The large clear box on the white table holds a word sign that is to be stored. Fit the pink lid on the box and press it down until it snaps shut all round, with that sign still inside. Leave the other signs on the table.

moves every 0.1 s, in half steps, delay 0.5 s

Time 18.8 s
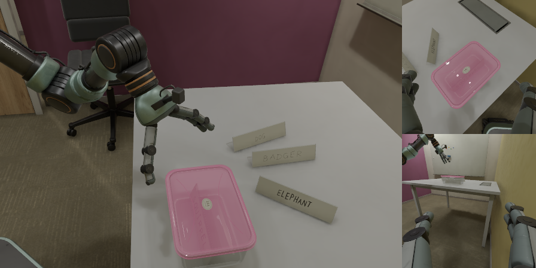C537 R366648244589507546546491412127t500425646i512574647m488574647e277608279 L495606376549582471444505417126t500595632i512406634m488406634e417604435

done
